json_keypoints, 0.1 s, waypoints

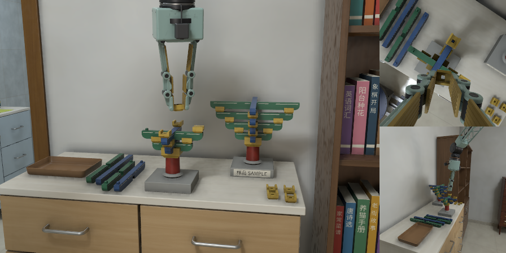R 754 -442 246, 13 3 -99, 41 -91 2, 27. Camera -260 -678 378, 96 19 -19, 20 -98 -1
{"arm": {"points": [738.7, -446.4, 365.2, 744.4, -420.9, 245.7, 763.9, -464.0, 246.8]}}

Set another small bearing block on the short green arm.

{"arm": {"points": [738.4, -404.1, 354.9, 753.4, -391.6, 236.1, 758.8, -410.8, 236.4]}}
